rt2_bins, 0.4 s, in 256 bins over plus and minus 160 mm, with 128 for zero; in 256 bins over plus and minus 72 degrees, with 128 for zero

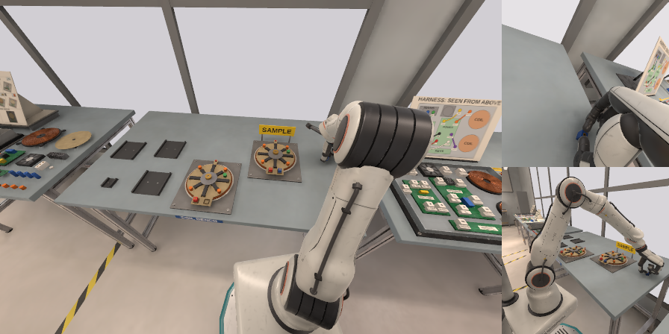R 595 -348 10, 0 0 -100, 48 -88 0, 0, tips 25 49 154, 27 81 157, 9 62 92, -14 58 83, -30 58 75. Base. Head -8 47. Camera 20 144 631, 68 -9 -73, -14 -99 0

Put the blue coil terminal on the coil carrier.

0 123 145 143 128 128 131 255 128 128 128 128 128 128 128 129 127 128 129 126 128 128 127 128 128 128 128 128
